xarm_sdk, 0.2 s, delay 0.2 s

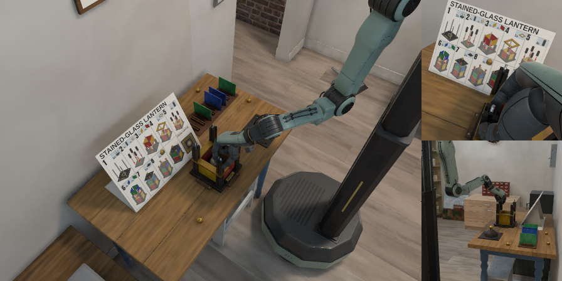R 372 470 181, 3 36 -93, 100 -4 1, 8, tips 21 37 148, 21 75 149, 8 54 76, -14 52 67. Base. Camera -16 1113 1285, 34 -51 -79, -82 -57 1
arm.set_servo_cartesian([372.2, 469.9, 180.9, 179.1, -21.4, 87.9])
arm.set_gripper_position(60)
arm.move_thumb(20.5, 37.5, 148.0)
arm.move_index(20.9, 74.9, 149.4)
arm.move_middle(8.4, 54.4, 75.7)
arm.move_ring(-13.9, 51.7, 67.3)
base.move(0.0, 0.0, 0.0)

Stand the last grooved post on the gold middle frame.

arm.set_servo_cartesian([371.9, 468.5, 176.6, 179.1, -21.4, 87.9])
arm.set_gripper_position(68)
arm.move_thumb(20.6, 36.5, 148.0)
arm.move_index(20.9, 76.2, 149.4)
arm.move_middle(8.4, 54.5, 75.6)
arm.move_ring(-13.8, 51.8, 67.4)
